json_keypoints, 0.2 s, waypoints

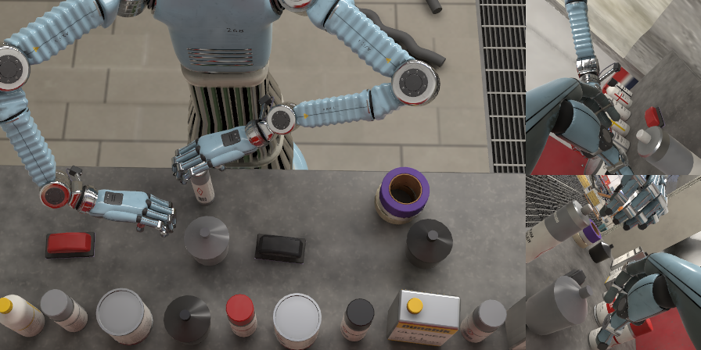R 469 -151 203, 34 19 -92, -10 98 17, 46, tips 16 58 127, 25 120 127, 7 121 128, -11 121 122, -28 123 106. L 346 -37 257, 24 -19 -95, -22 94 -25, 78, tips 16 -42 127, 25 -136 127, 7 -137 127, -11 -137 122, -27 -140 106. Camera 1024 173 1937, -37 -4 -93, -3 100 -3
{"right": {"points": [428.6, -174.5, 313.8, 472.6, -183.6, 197.8, 465.9, -119.1, 208.8], "thumb": [15.7, 58.1, 127.4], "index": [25.0, 120.1, 127.5], "middle": [6.9, 120.6, 127.6], "ring": [-11.2, 121.1, 122.5], "little": [-28.0, 123.2, 106.2]}, "left": {"points": [316.2, -13.6, 371.3, 334.9, 9.3, 245.1, 356.2, -83.3, 269.6], "thumb": [15.8, -41.8, 127.5], "index": [24.9, -136.3, 127.4], "middle": [6.8, -136.6, 127.1], "ring": [-11.3, -136.8, 122.3], "little": [-27.3, -139.8, 105.9]}}

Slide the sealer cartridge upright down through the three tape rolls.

{"right": {"points": [428.3, -174.0, 314.0, 472.3, -183.3, 197.9, 465.6, -118.4, 209.1], "thumb": [15.8, 57.7, 128.2], "index": [25.0, 120.3, 127.5], "middle": [6.9, 120.8, 127.7], "ring": [-11.2, 121.3, 122.5], "little": [-28.0, 123.4, 106.1]}, "left": {"points": [304.3, -24.9, 372.0, 323.0, -4.0, 245.5, 341.2, -97.0, 270.8], "thumb": [16.0, -42.1, 127.3], "index": [24.9, -136.5, 127.4], "middle": [6.8, -136.6, 127.0], "ring": [-11.2, -136.6, 122.1], "little": [-27.2, -140.0, 105.8]}}
